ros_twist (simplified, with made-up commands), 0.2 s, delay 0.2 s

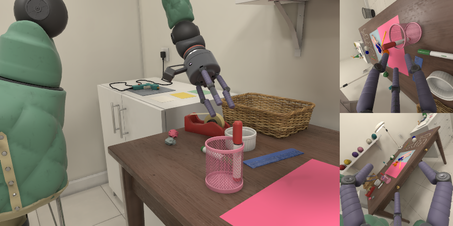R 426 -90 317, 56 83 -9, 82 -56 -10, 102. L 313 494 161, 73 -13 -67, -67 -32 -67, 42. Camera 773 74 321, -82 50 -27, 53 85 -4

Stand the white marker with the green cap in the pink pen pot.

right_twist: {linear: {x: 0.000, y: 0.000, z: 0.000}, angular: {x: 0.00, y: 0.00, z: 0.00}}
right_gripper: {position: 0.102}
left_twist: {linear: {x: -0.122, y: 0.039, z: -0.141}, angular: {x: -0.60, y: 0.16, z: 0.81}}
left_gripper: {position: 0.042}
